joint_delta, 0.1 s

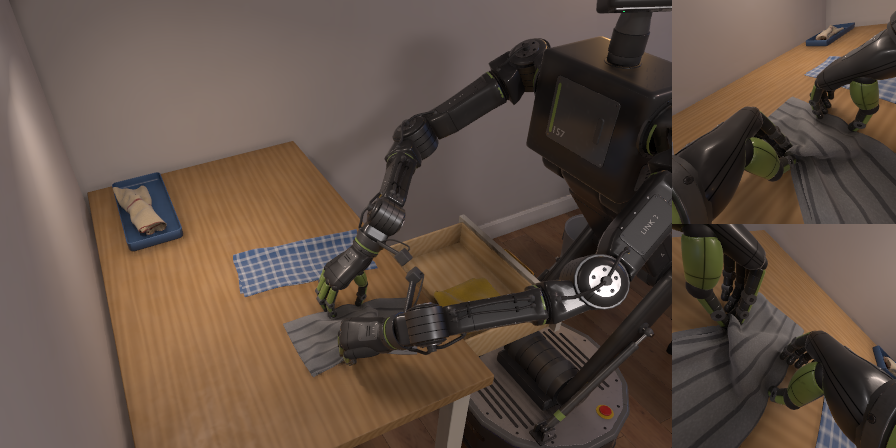R joints 60 14 -73 68 29 -64 56, 623 -51 796, 1 -1 -100, 100 3 1, 46, tips 17 18 124, 21 79 126, 4 78 125, -13 79 122, -27 81 109. L joints 57 14 -50 42 84 -47 -20, 654 59 805, -10 -41 -91, -87 48 -13, 2, tips 16 -29 124, 20 -47 124, 4 -46 125, -12 -46 121, -27 -49 109. Torso joints 410. Base. Camera 981 730 1672, -32 -73 -60, -90 43 -4

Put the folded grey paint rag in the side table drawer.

R502497501504498494503499t500499500i500500500m500500500r500500500l500500500 L499501500503499500502498t500484495i500510495m500504498r500500500l500500500 B500500500
